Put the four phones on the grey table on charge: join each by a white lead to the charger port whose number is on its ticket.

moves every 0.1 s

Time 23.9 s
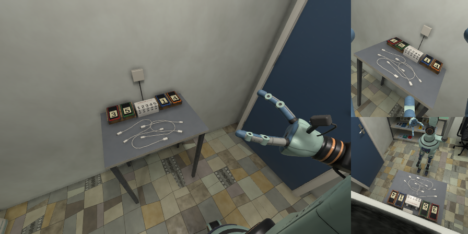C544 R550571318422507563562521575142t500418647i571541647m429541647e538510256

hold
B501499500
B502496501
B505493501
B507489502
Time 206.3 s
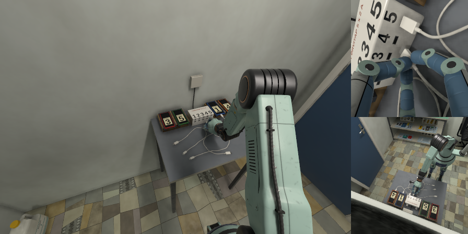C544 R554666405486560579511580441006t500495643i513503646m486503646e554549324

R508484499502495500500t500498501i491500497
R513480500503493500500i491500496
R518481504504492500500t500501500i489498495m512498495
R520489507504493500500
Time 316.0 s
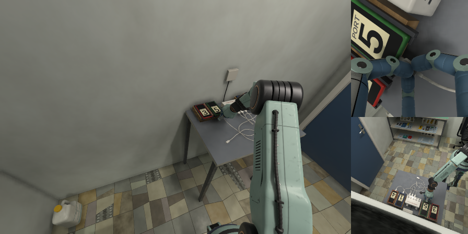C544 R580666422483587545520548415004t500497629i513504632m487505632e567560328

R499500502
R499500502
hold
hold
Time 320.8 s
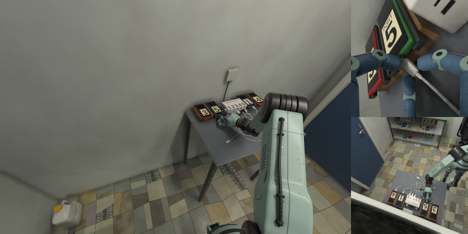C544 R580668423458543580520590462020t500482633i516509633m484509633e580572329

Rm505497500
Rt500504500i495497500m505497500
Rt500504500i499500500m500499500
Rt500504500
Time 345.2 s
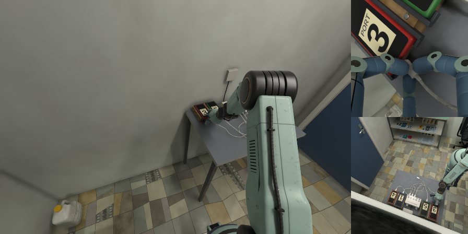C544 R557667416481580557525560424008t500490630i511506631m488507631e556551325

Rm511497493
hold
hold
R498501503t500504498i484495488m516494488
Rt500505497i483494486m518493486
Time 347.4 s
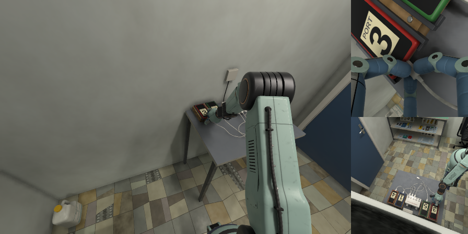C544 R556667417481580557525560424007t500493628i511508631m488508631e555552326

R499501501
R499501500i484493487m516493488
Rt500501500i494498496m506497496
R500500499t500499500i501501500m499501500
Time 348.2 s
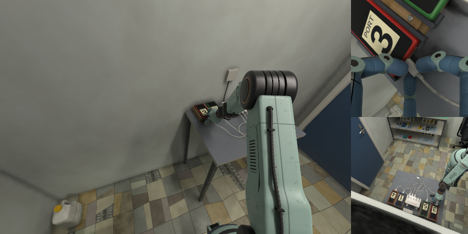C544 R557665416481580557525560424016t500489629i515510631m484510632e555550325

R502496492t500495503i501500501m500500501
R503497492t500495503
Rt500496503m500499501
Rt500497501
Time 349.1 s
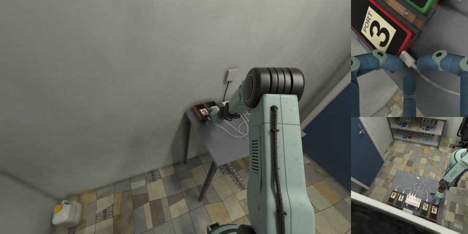C544 R558663412481580557525560424021t500481633i516510632m484509633e556547322

R504478490
R506470483
R508469476
R509474473
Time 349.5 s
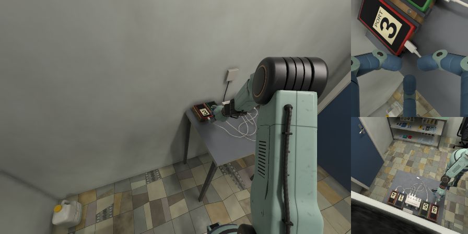C544 R560652405481580557525560424022t500481633i517510632m484509633e556538314

R508482479
R504490487
R502496493
hold
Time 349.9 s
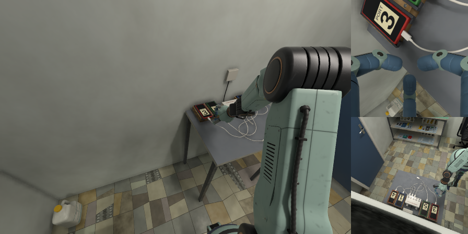C544 R562647399481580557525560424022t500481633i517510632m484509633e556532308

hold
hold
Rt500497502i502501503m497501502
Rt500485511i513507512m486508511
Rt500466516i533519517m466519517
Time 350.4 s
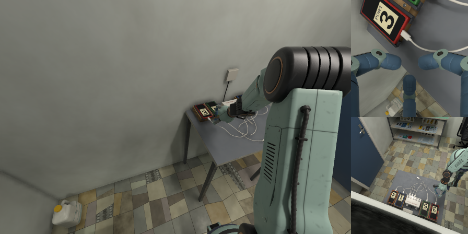C544 R562647399481580557525560424029t500477636i520511636m481511636e556532308

Rt500451513i547527512m453527512
Rt500454504i542524503m458525503
Rt500469498i526515497
Rt500485497m489507497
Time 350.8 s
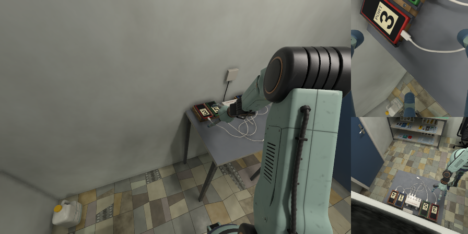C544 R562647399481580557525560424138t500424648i567539648m433539648e556532308

hold
hold
R502500500499497500500t500512500i490494500m510494500
R504499500499493500500t500514500
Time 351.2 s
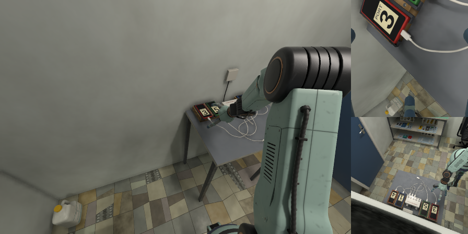C544 R563647399480580556526560424142t500421647i569540647m431540647e557532309

R508497499498486499500i491495500m509494500
R512497498497480498500t500507499i492495499m508495499
R516496497496473498500t500504500i491495500m509495500
R518495497496467497500t500505500i491495500m509495500
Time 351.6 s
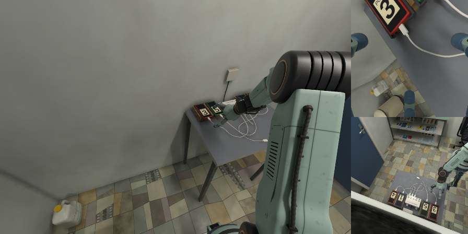C544 R567645397467583545549556433113t500435647i556532647m444532647e562535311

R520496496496465496500t500505500i490494500m510494500
R521496496496464496500t500507500i490495500m510494500
R520496496497464496500t500508500i490494500m510494500
R520497496498463496500t500508500i490494500m510494500
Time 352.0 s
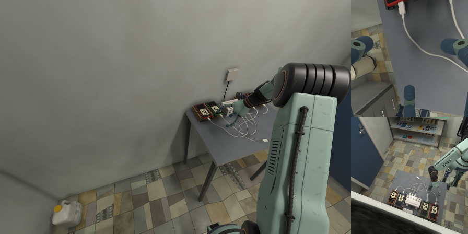C544 R575643395455587519581549466091t500442647i544526647m456526647e570544317

R519498496499463497500t500508500i490494500m510494500
R518498496500464498500t500508500i490494500m510494500
R519498496500463498500t500508500i489494500m511494500
R519499496500464498500t500511500i489494500m511494500
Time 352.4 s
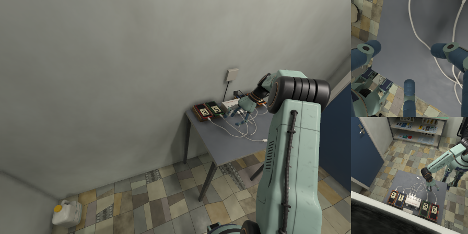C544 R584642392456590493588545514067t500452647i533519647m467519647e576556323

R518499496500463498500t500512500i489494500m511494500
R517499496501464499500t500512500i489493500m511494500
R518500496501463499500t500512500i495497500m505497500
R518501496500463499500t500513500i495497500m505497500
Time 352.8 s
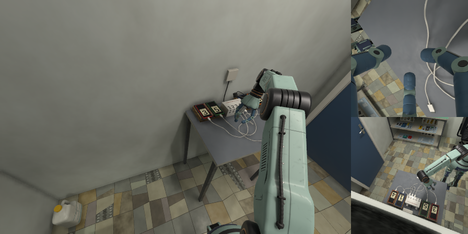C544 R593642389468591473568542560039t500466647i521512647m479512647e578568329

R517501496499463500500t500513500
R517501495499464500500t500505498i490494496m510494496
R517501494498464500500t500504500i498499500m501499500
R517501494497463500500t500502500
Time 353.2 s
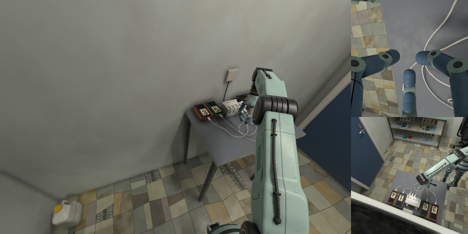C544 R601642386487590459527543586022t500477646i515508645m485509645e577577332

R517502495496463500500i503502501m497502501
R518502495496463500500
R517502495495463499500
R516503495494463497500
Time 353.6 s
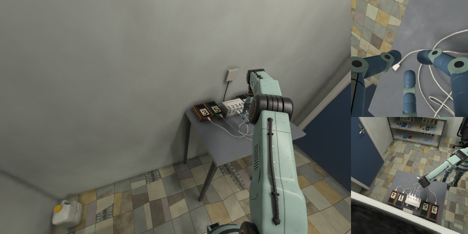C544 R610642384512587452478549584025t500479647i518510646m482510646e573575333

R516503495493464496500
R516504494492465494500
R516506494491465492500
R515507494491465490500
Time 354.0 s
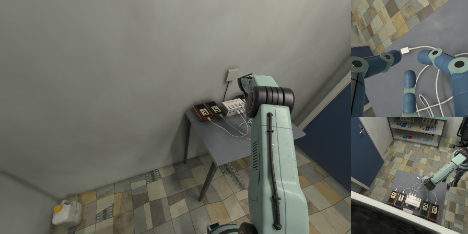C544 R618644381543579457444561556026t500479647i518510646m482510646e566565331

R514511494493465488500
R512515493495465488500
R510522493497466489500
R508528494498468491500
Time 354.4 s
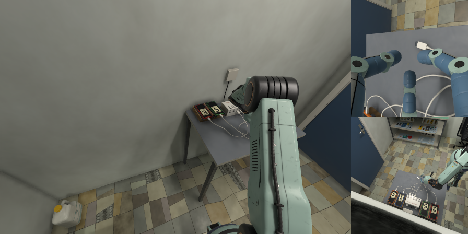C544 R625650379573565480437576517026t500479647i518510646m482511646e561555327

R503531496499472494500
R500529497501479497500
R499523497501486499500
R499515497500492500500
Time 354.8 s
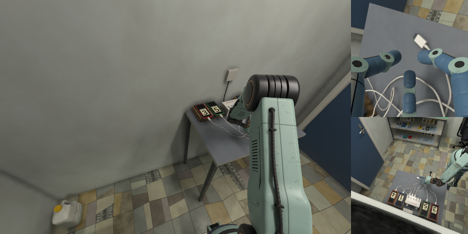C544 R626661379580560505440580496026t500479647i518510646m482511646e560555327

R499507498500496500500
R500502499
hold
hold
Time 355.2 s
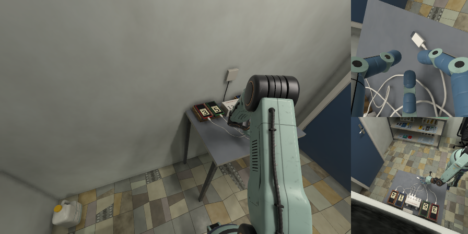C544 R626663379580560508440580494026t500479647i518510646m482511646e560555327

R504502499
R509503499
R516506498500501500500
R522510497
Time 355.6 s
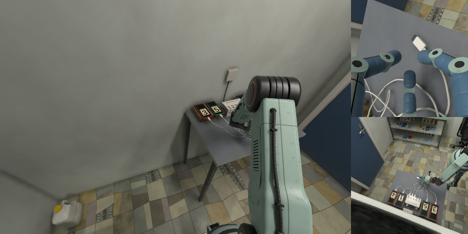C544 R630664378580560507440580494026t500479647i518510646m482511646e563556327

R522514497500501500500
R518515498
R512514498
R506510499
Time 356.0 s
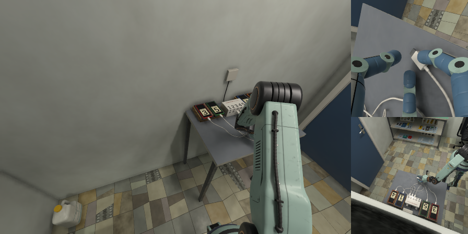C544 R638671377580560506440580495026t500479647i518510646m482511646e568562329

R502505500
hold
hold
hold
R499502499
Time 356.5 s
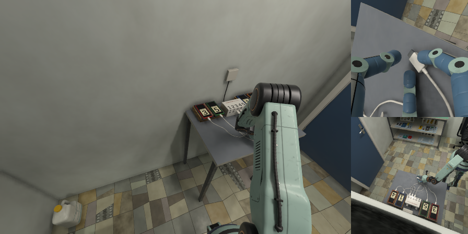C544 R638672377580560506440580495026t500479647i518510646m482511646e568563329

R498503499500501500500
R498504499
R499504500
R500503500
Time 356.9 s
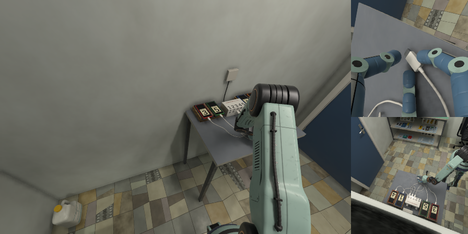C544 R638673377580560506440580496025t500479647i518509646m482509646e568564330

hold
Rm499502501
Ri500503501
Rm499503501
Ri501503501
Ri501504501
R501501499m499504501
R500500499m499504502
Ri501504502
R500502500m499504501
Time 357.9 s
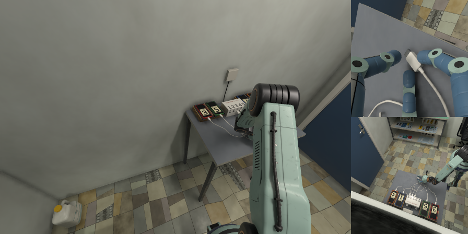C544 R638673377580560506440580496025t500479647i518510647m482510647e568563330

R500503500t500505500i496499501m505499500
Ri495498500m505498500
Rt500505500i495498500
Rt500505500i495498500m506498500
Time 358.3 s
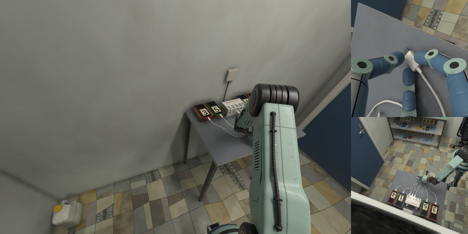C544 R638673377580560506440580496017t500484647i515507647m485507647e568564330

Rt500501499i496499498m504499498
Rt500504498i492497496m507497496
Rt500506496i488495493m511495493
R500498500m512495494
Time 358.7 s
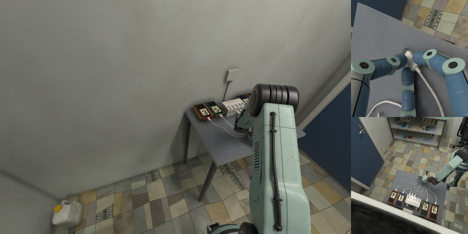C544 R638674377580560506440580496010t500490644i513505646m486504646e568564330

R500496500
R500495500
R500495500m511498495
R500493500
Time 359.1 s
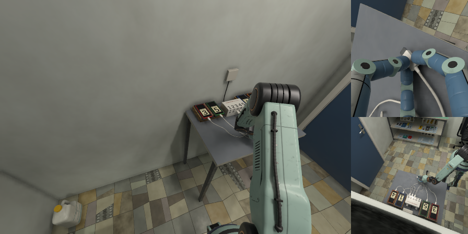C544 R638671377580560506440580495008t500492643i514503646m487503645e568562329

R500491500
R500491500
R500492500
R500495500
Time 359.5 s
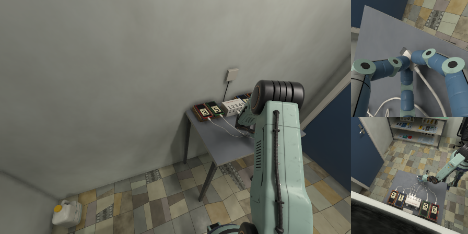C544 R638668377580560506440580496008t500492643i514503646m487503645e567560328

hold
hold
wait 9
R502499498500503501500
R505497496500507501500
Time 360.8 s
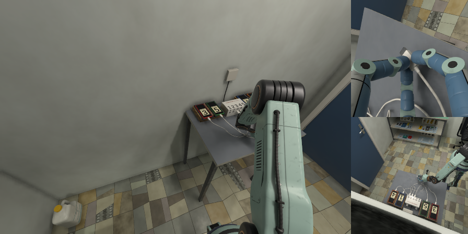C544 R638667376580561503439580498008t500492643i514503646m487503645e568559328

R509495493499512502500
R513494489499518503500
R517493485499525504500
R519492482499531505500
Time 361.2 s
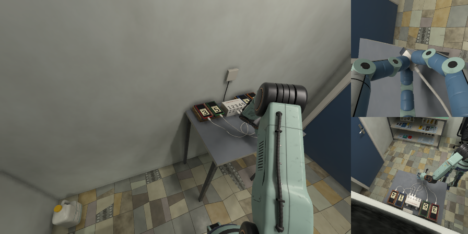C544 R644665370574564479438577516008t500492642i514503646m487503645e571562328

R516491483500533506500
R510492485502533507500
R501493490504533507500
R494494493505533507500
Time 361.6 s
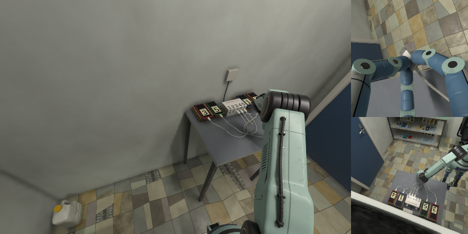C544 R646661363548573451446569549008t500492642i514503646m487503645e580570329

R490496495506532506500
R488496496507532505500
R486496497508533504500
R486497498508533503500
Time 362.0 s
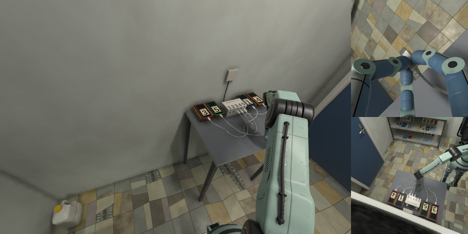C544 R639660362516581444473558577008t500492642i514503646m487503645e586577328

R486497498507534502500
R486497499506534501500
R487497500505533500500
R487498500504534499500
